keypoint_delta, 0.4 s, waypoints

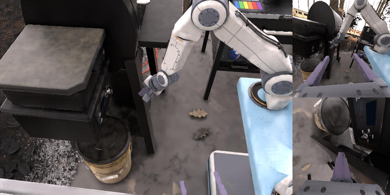R -34 808 671, -43 83 36, -68 -56 47, 0. L 131 607 201, -11 14 98, 93 -33 15, 80. Camera 1484, -1 78 62, 100 2 0

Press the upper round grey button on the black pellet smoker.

R487553461434446523438436510 L500500500
